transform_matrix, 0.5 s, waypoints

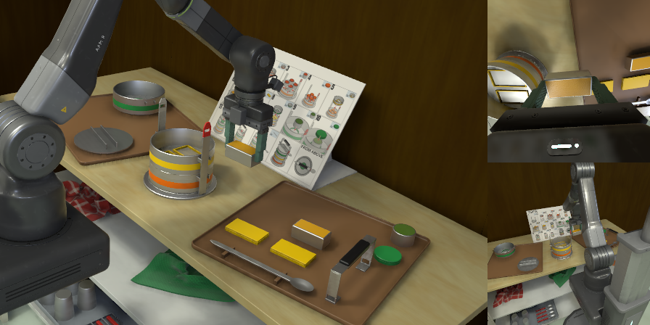R 548 -100 902, 0 -1 -100, 10 -100 1, 79. Base. Camera -431 -1011 1552, 65 60 -46, 71 -69 10
matrix: 0.995 0.096 0.001 0.548 0.096 -0.995 -0.009 -0.100 0.000 0.009 -1.000 0.902; gripper: 0.079
base: 0.000 0.000 0.000

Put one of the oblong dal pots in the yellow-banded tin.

matrix: 1.000 -0.016 -0.004 0.530 -0.016 -1.000 0.000 0.053 -0.004 0.000 -1.000 0.918; gripper: 0.066
